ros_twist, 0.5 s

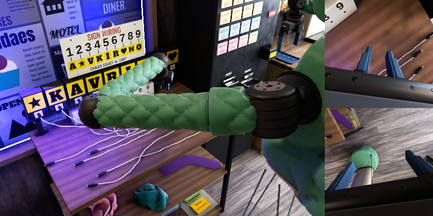R 507 -402 366, 0 0 -100, 0 -100 0, 110. L 825 112 143, 30 -30 -91, -71 -70 0, 30. Base. Camera -305 800 928, 71 -42 -57, -53 -85 -2

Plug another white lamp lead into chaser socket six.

right_twist: {linear: {x: 0.000, y: -0.001, z: 0.000}, angular: {x: 0.00, y: 0.00, z: 0.00}}
right_gripper: {position: 0.110}
left_twist: {linear: {x: -0.108, y: -0.265, z: -0.044}, angular: {x: 0.00, y: 0.00, z: -1.06}}
left_gripper: {position: 0.030}
cmd_vel: {linear: {x: 0.000, y: 0.000}, angular: {z: 0.000}}
